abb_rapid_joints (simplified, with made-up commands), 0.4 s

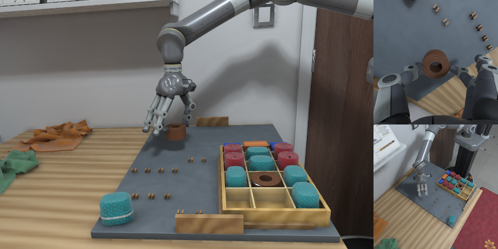R joints 19 67 42 64 -62 73 -50, 771 33 118, 2 3 -100, 61 79 4, 65, tips 0 -45 176, 30 100 175, 0 43 178, -30 100 175. Torso joints 810. Camera 504 932 423, 23 -92 -31, -97 -22 -6
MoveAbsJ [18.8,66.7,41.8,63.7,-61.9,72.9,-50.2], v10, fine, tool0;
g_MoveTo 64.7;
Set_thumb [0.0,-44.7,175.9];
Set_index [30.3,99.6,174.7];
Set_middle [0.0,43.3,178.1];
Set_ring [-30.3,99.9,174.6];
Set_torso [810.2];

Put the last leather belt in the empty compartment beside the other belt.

MoveAbsJ [19.4,57.4,45.7,81.2,-61.9,68.1,-36.0], v300, fine, tool0;
g_MoveTo 49.7;
Set_thumb [0.0,-30.1,173.8];
Set_index [30.3,98.9,175.1];
Set_middle [0.0,20.7,173.8];
Set_ring [-30.3,99.2,175.0];
